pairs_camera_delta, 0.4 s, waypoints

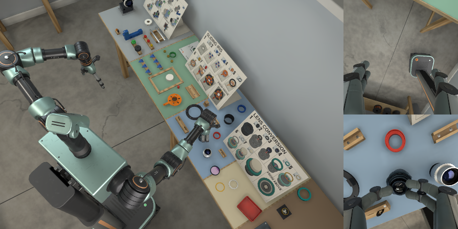R 186 123 1615, -1 47 88, 10 88 -46, 23, tips 0 -23 129, 12 17 131, -12 16 131. L -442 -201 1524, -1 47 88, 76 58 -29, 126, tips 0 75 145, 12 -74 147, -12 -74 147. Base. Camera 1535, 1 -47 -88

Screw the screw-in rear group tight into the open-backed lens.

R: position x=+1 y=+1 z=+1 rotation rx=-0.2 ry=+4.2 rz=+7.9 grip=-15 thumb thumb_x=+0 thumb_y=+10 thumb_z=-4 index index_x=+0 index_y=-11 index_z=-5 middle middle_x=+0 middle_y=-8 middle_z=-4 | L: position x=+0 y=+0 z=+0 | base forward=+0 left=+0 turn_left=+0.0
